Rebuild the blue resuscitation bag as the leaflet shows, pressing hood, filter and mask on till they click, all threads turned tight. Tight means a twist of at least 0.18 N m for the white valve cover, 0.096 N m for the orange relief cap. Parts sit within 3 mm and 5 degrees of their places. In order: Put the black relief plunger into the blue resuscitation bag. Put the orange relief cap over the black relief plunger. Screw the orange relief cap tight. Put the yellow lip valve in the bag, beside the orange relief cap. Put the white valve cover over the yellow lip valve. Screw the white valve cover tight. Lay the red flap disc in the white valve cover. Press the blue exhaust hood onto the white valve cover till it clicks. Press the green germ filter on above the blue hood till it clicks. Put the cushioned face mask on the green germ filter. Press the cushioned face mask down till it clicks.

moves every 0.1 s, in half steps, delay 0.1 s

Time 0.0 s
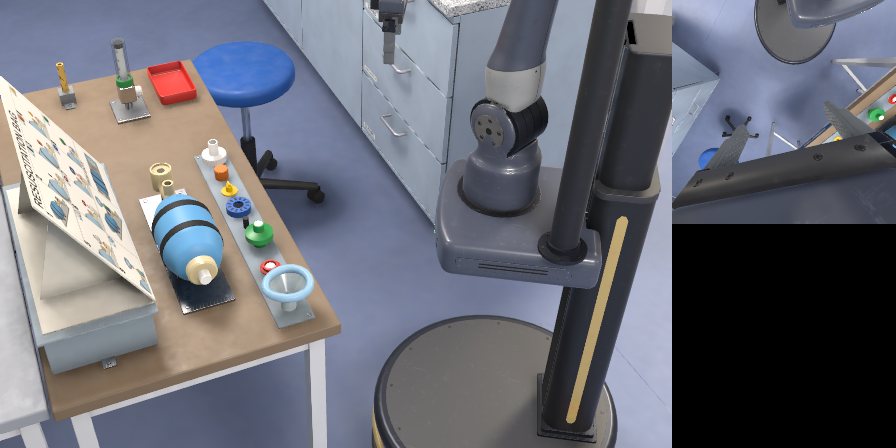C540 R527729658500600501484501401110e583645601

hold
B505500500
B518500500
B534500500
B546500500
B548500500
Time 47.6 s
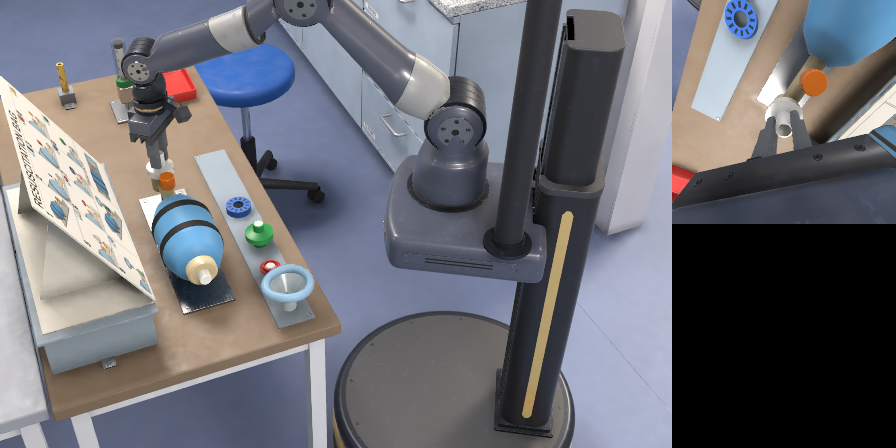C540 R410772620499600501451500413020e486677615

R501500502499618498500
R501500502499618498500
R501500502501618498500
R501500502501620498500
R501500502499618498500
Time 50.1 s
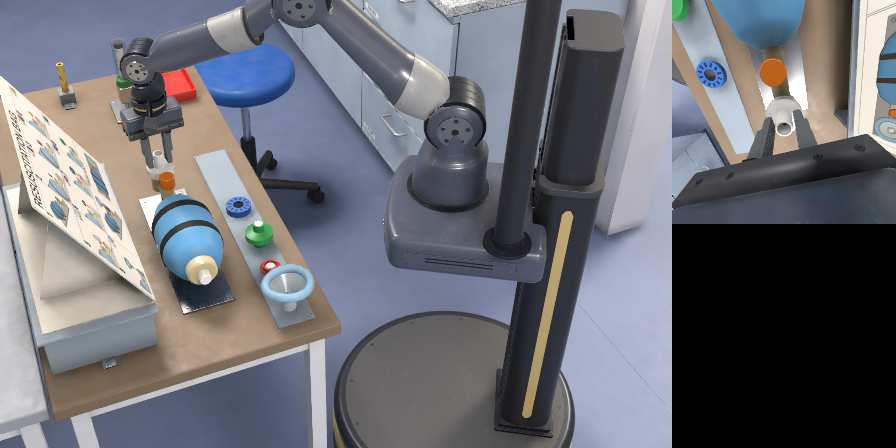C540 R409772620500600500425500434028e485678615

R502498501500382500500
R504498501500382500500
R504498501498380501500
R502498501498382501500
R502498501500382500500
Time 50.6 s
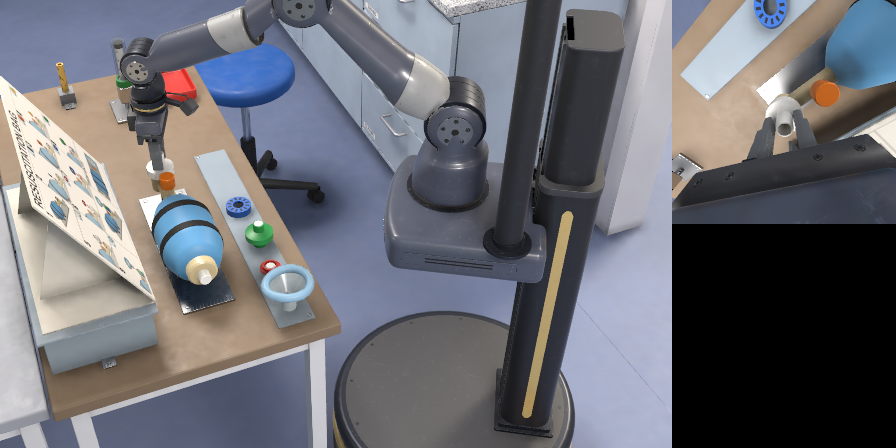C540 R409772621500600500526500403028e485678615

R502498501500382500500
R502498501499388502485
R502498501499430502500
R502498501500476500500
hold
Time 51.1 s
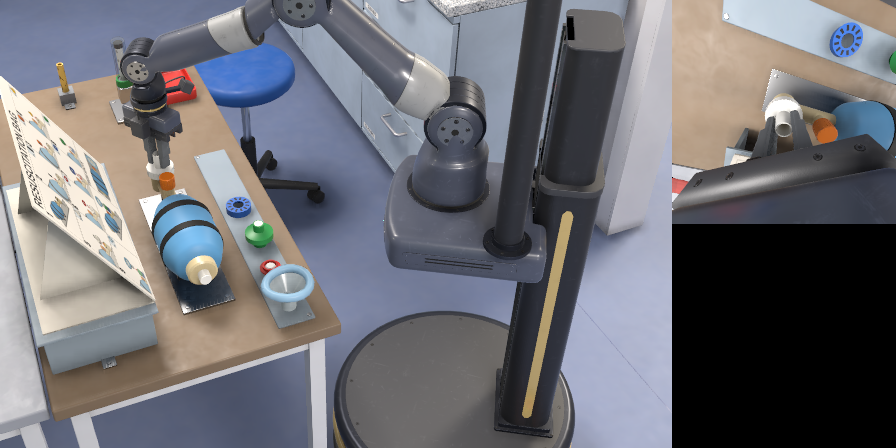C540 R409772620500600500585500447021e485678615

hold
hold
R501498502500526500490
R502498501500554500500
R502498501500584500500
R502498501501606498500
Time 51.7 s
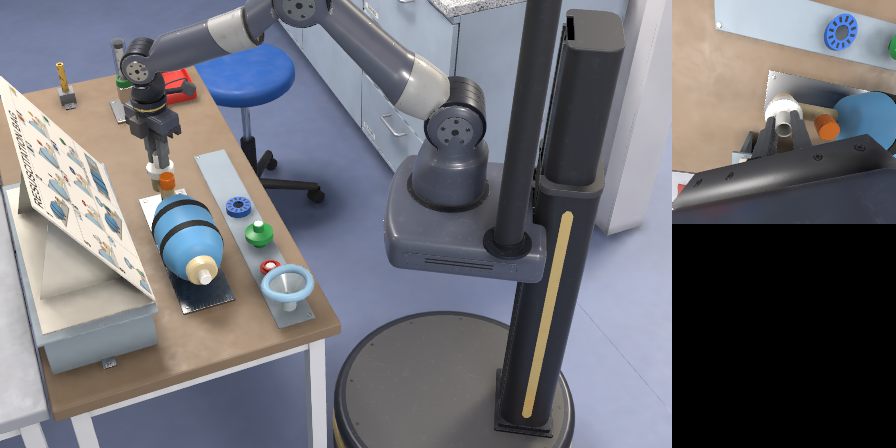C540 R409772620500600500568500427020e485677615

R501498502501618498500
R501498502501618498500
R502498501501620498500
R502498501501618498500
R502500501501620498500
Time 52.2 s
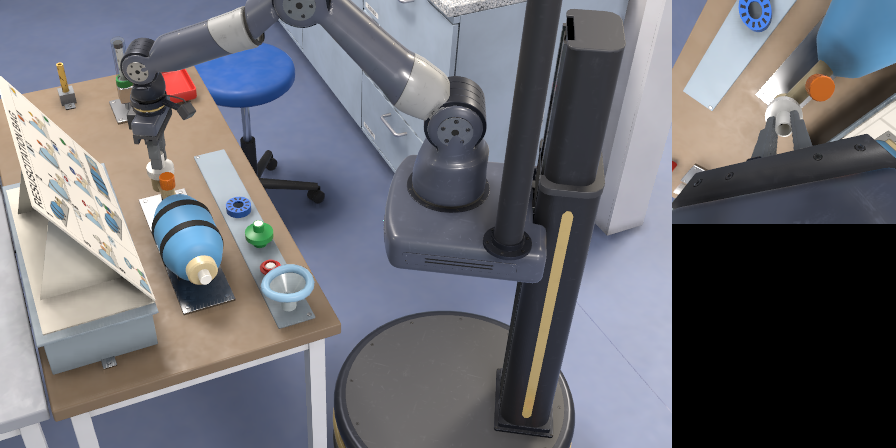C540 R409773620499600500466500406020e485677615

R502500501501618498500
R502500501501618498500
R502500501501620498500
R502500501501620498500
R502500501501618498500
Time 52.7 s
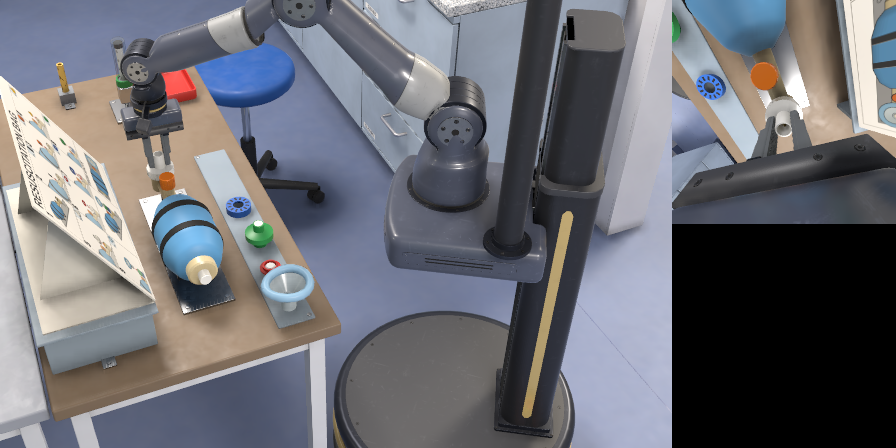C540 R409773620500600500401500488020e485678615

R502500501501618498500
R502500501499616498500
R502500501499616498500
R502498501499614498500
R502498501499594498500
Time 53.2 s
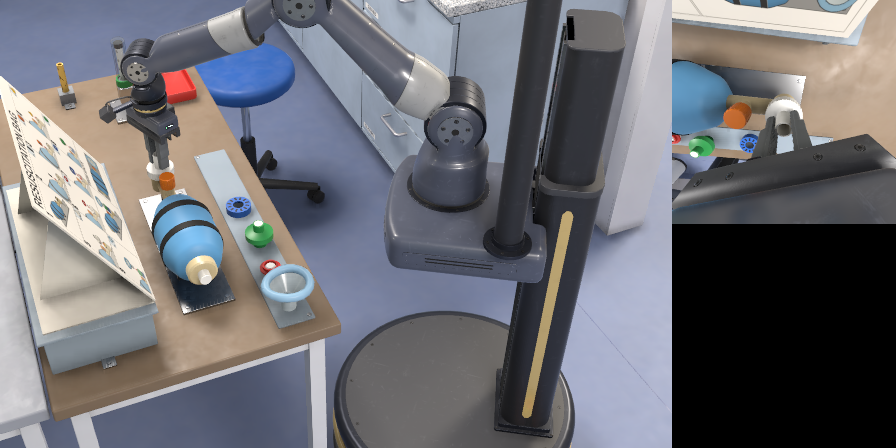C540 R409773620500600500445500583020e485678615

R502498501499568498510
R502498501499538498508
hold
hold
R504500501500494500500
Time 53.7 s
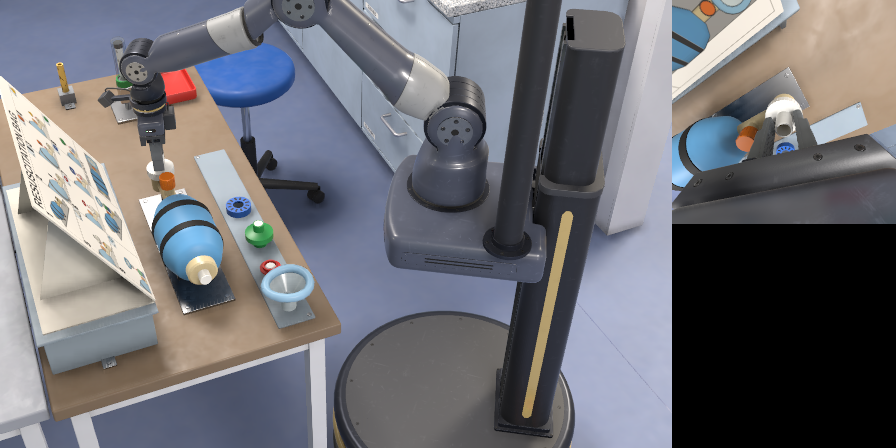C540 R409773620500600500484500599028e485678615

R504500501500468500500
R502498501500436500500
R502498501499408502500
R502498501499392502500
R504498501498384499500
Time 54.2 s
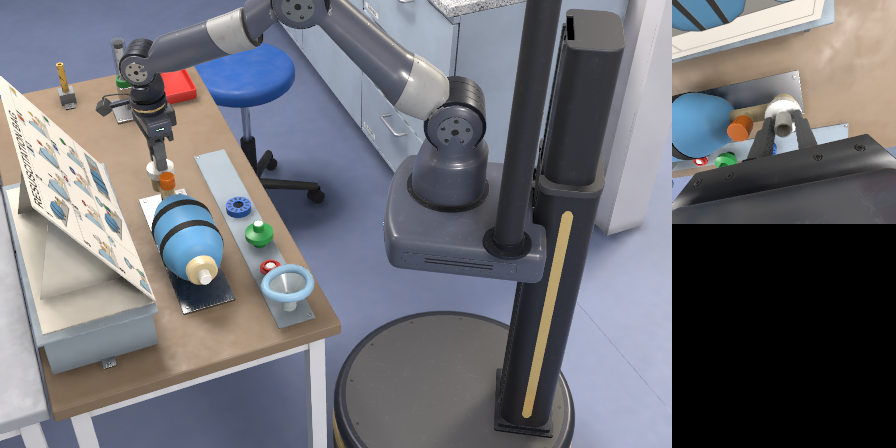C540 R409773620500600500436500577028e485678615

R502498501498382499500
R502498501499382502500
R502498501499382502500
R502498501500382500500
R502498501500380500500
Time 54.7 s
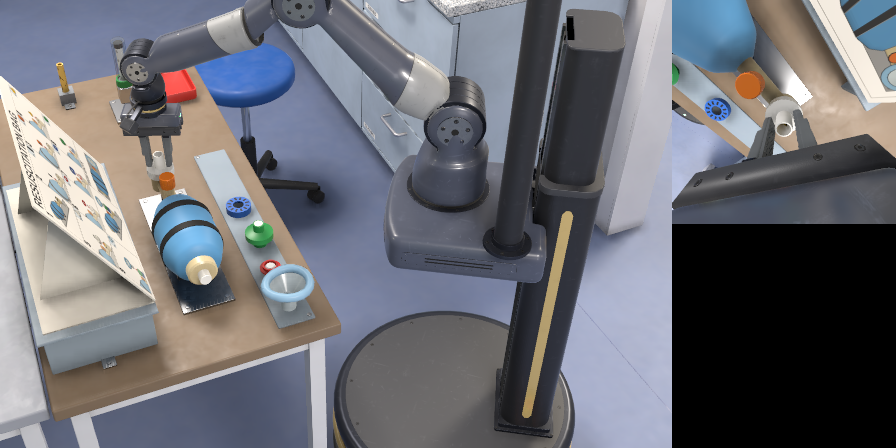C540 R409773620500600500403500477028e485678615

R502498501498382499500
R502498501498384501500
R502500501499384502500
R504498501500384500500
R502498501500380500500
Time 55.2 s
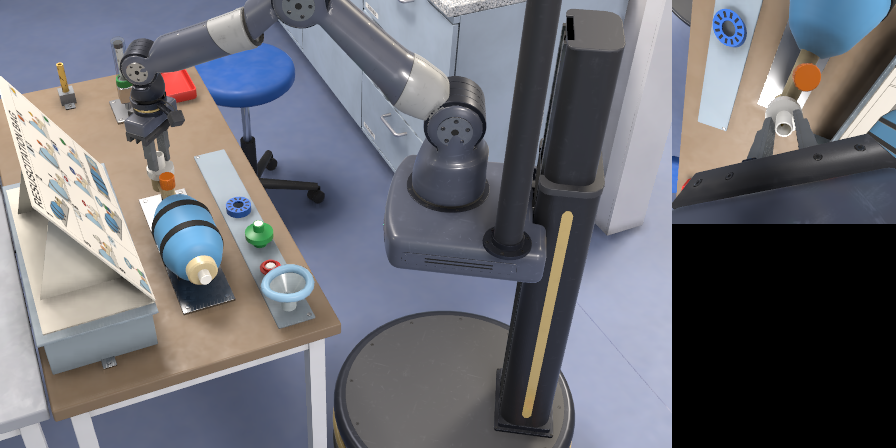C540 R409773620500600500477500403028e485678615

R502498501499384502500
R502498501499400502500
R502498501500420500485
R502498501500454500500
R502498501500484500500
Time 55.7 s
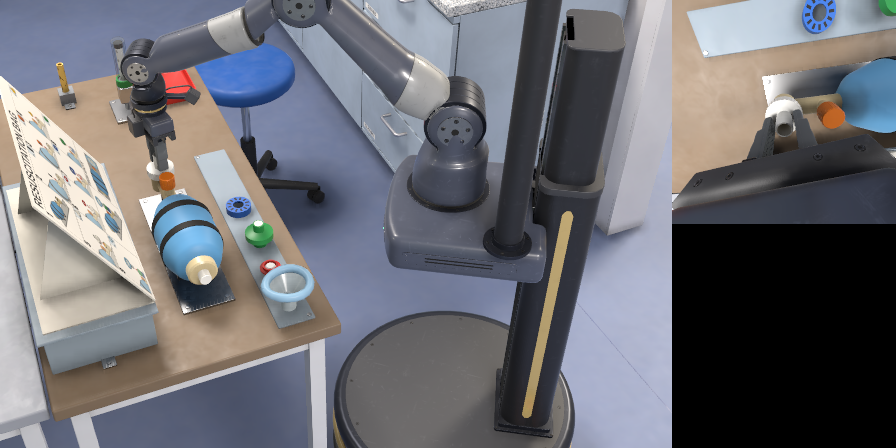C540 R409773620500600500562500421022e485678615

hold
hold
hold
R502498501500546500490
R502498501500592500500
R502498501500612500500
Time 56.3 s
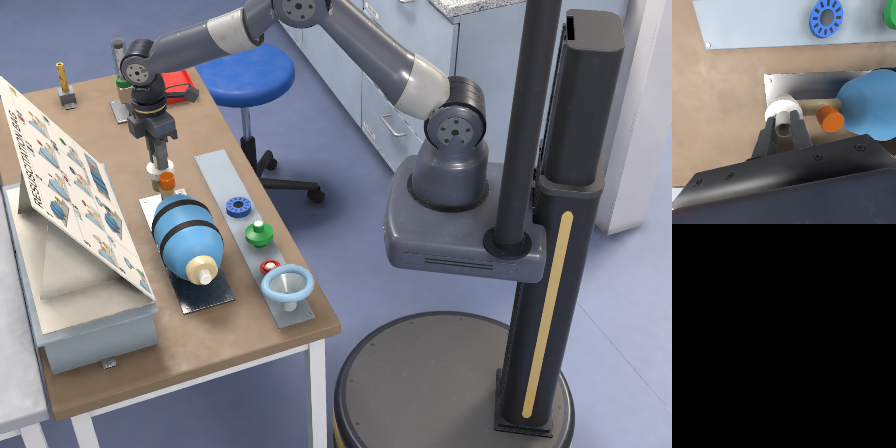C540 R409773620500600500544500410020e485678615

R502498501500616500500
R502498501501618498500
R504498501501616498500
R504498501501618498500
R504498501501618498500
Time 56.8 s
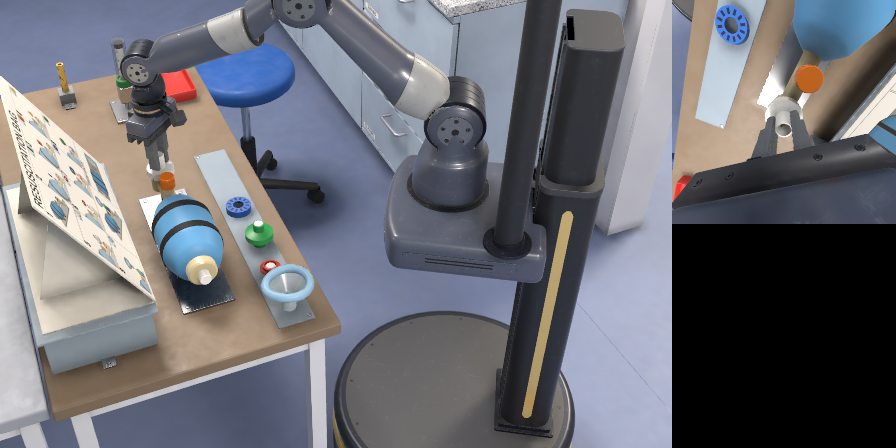C540 R409773620500600500441500419020e485678615

R502498501501618498500
R502498501501618498500
R502498501501620498500
R502498501501618498500
R502498501501614498500
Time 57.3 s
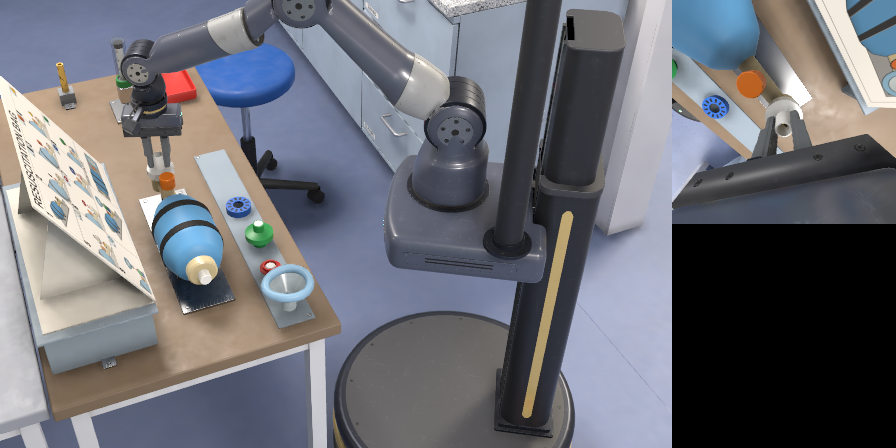C540 R409773620500600500400500506020e485678615

R502498501501610498500
R502498501499596498500
R502498501499578498500
R502498501501558498500
R502498501501542498500
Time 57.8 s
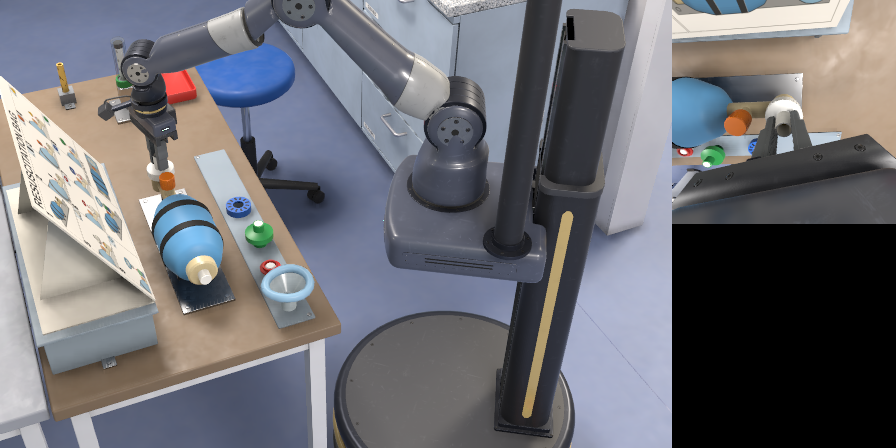C540 R409773620500600500445500583021e485678615

R504498501498526499500
R504498501
hold
hold
R504498501501500498500
R502498501501498498510
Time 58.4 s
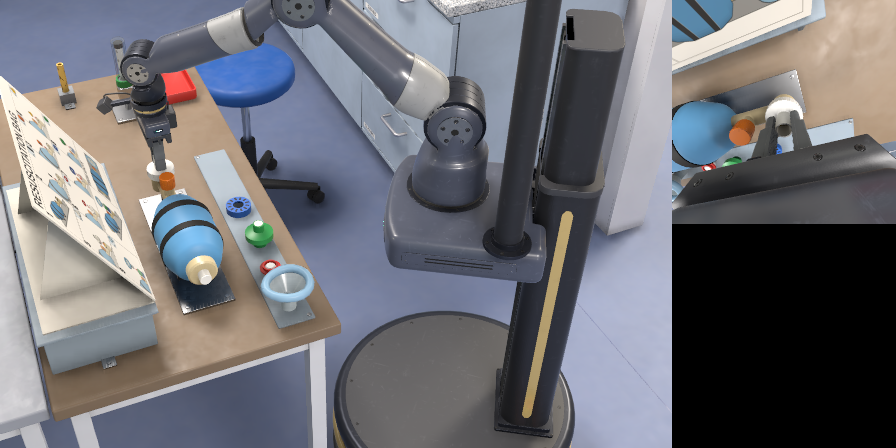C540 R409773620500600500462500592020e485678615

R502498501500498500508
R502498501500498500500
hold
hold
hold
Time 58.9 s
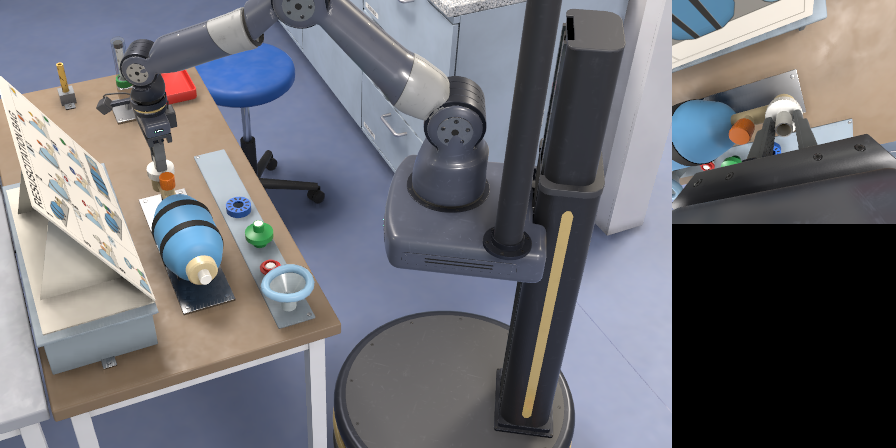C540 R409773620500600500460500592028e485678615

R502474501
R504448499
R510420495500492500500
R519408485498484499517
R545424461498478499500
R572450440500474500500
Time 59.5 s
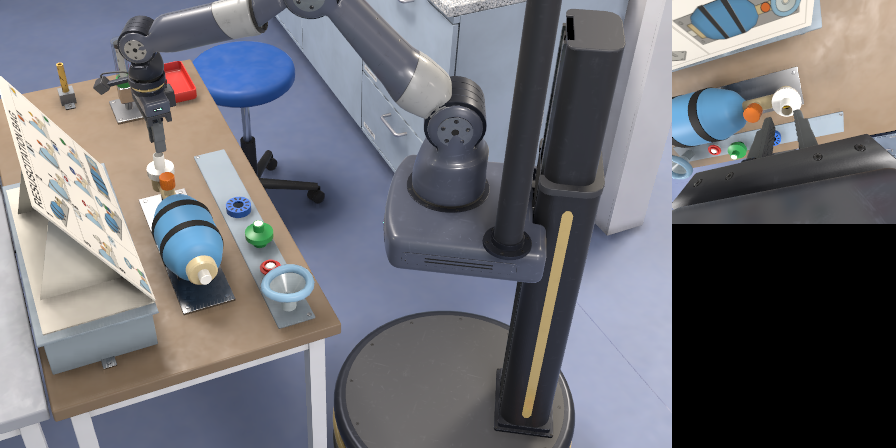C540 R412756618500600499453500589038e494669612

R586480427500474500500
R588504426500474500500
R588522426500474500500
R586530427500474500500
R585538429499472498500
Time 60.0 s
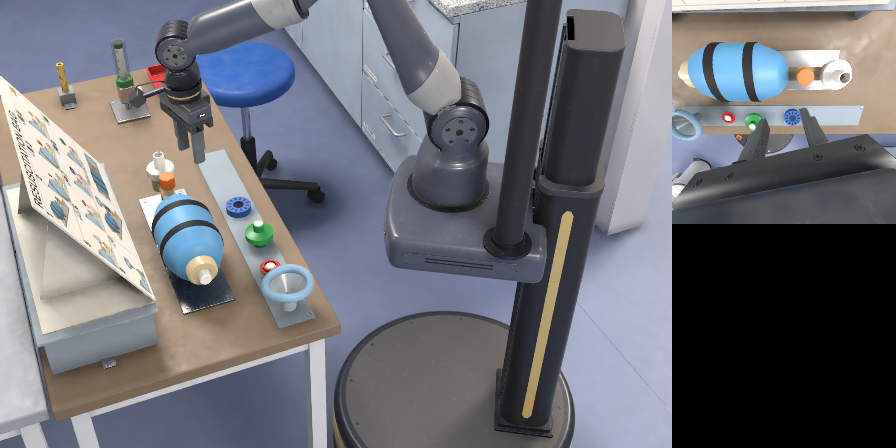C540 R435756598500600500433500574045e510657604

R583544431499472498500
R577552435500474500500
R575558437500474500500
R572568440498474499500
R566574446498474499500
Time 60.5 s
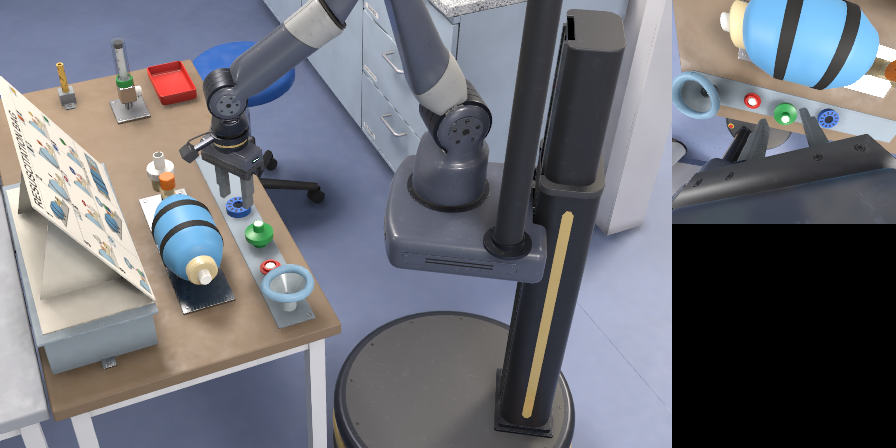C540 R454768581500600501418500557045e516655598

R554578458500474500500
R541576468500474500500
R524564482498478499500
R510548493498482499500
R504528499498488499500
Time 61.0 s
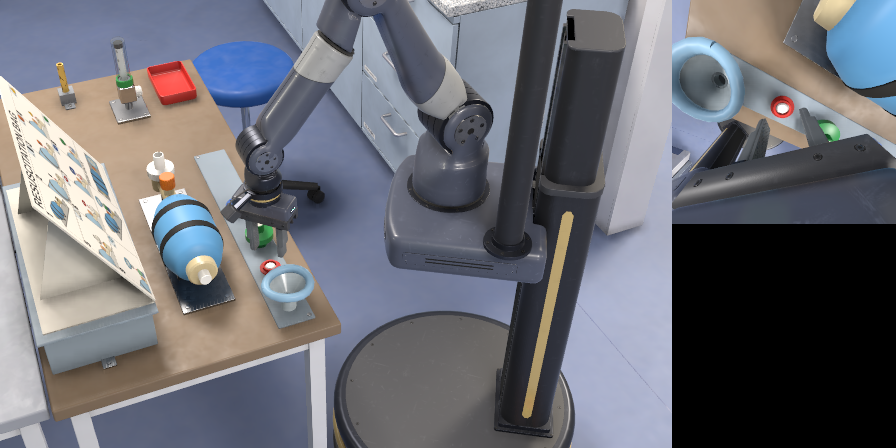C540 R467789570500600500406500535045e509660589

R501514502500494500500
R501504502
hold
R501500502
hold
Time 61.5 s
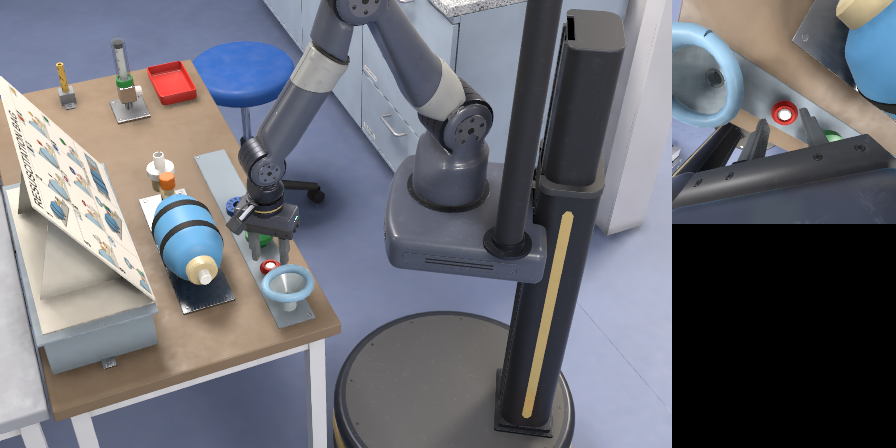C540 R467793570500600500405500530045e506662588

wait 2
R500506500500500500490
R500512500
R500514500
R500512500
R500508500
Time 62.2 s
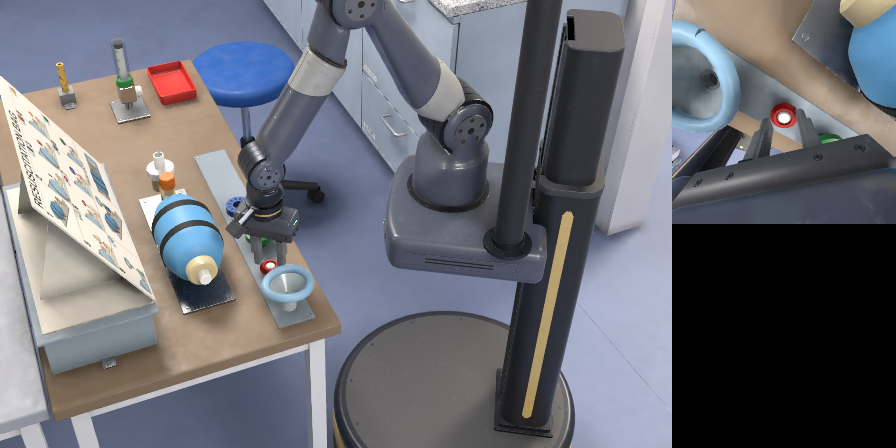C540 R467796570501600500405500530035e504664587

R501506502
hold
hold
R502498501500500500491
hold
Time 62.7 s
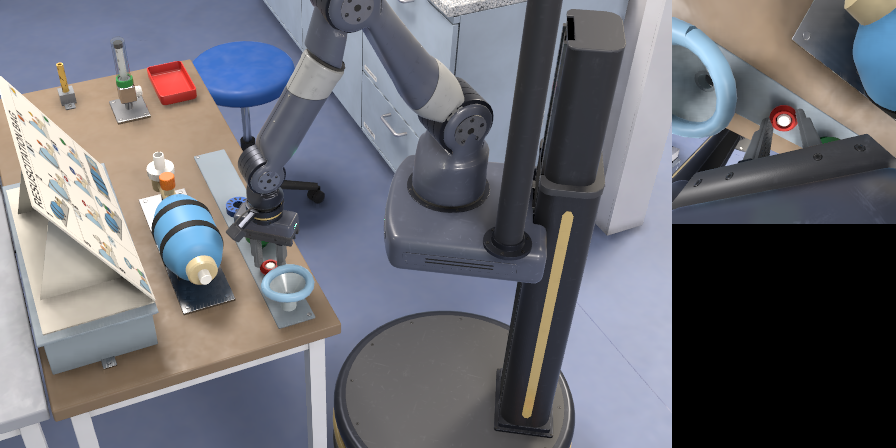C540 R467797570500600500405500530035e503664586

hold
hold
hold
R501500502498500499497
hold
hold
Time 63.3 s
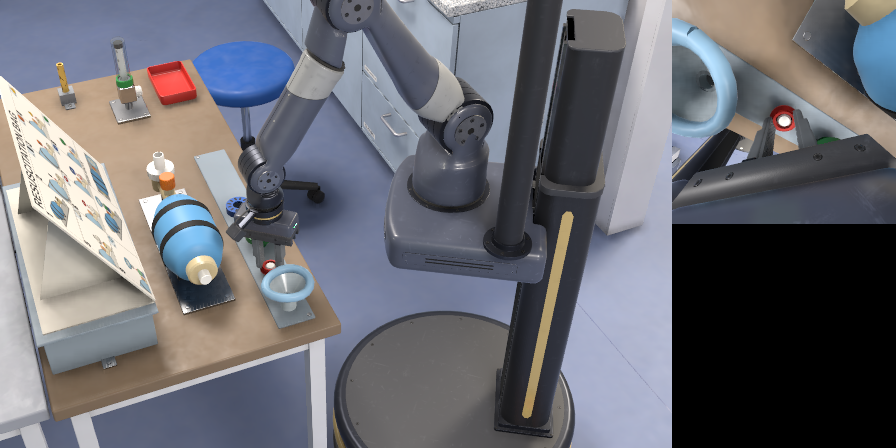C540 R467797570501600500405501530028e503664587

hold
R502474501
R497448503
R480428517
R463422535
R445428551
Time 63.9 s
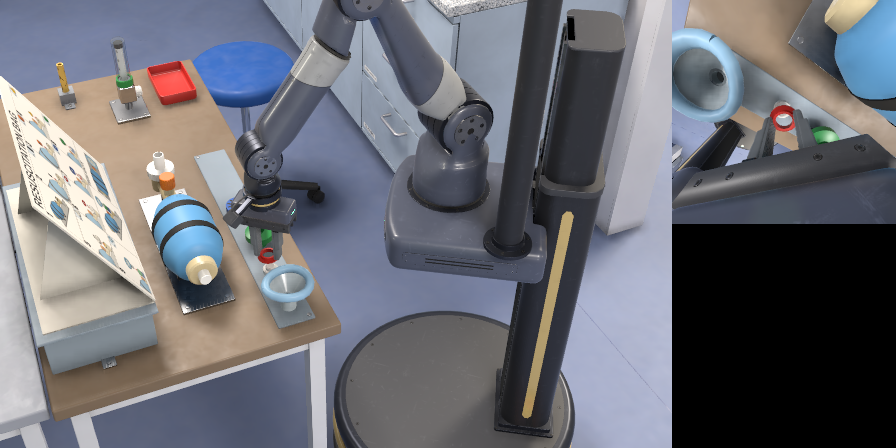C540 R464785572501600500405501530028e511658592

R434438560
R427446564
R426452568
R426460568
R423464569
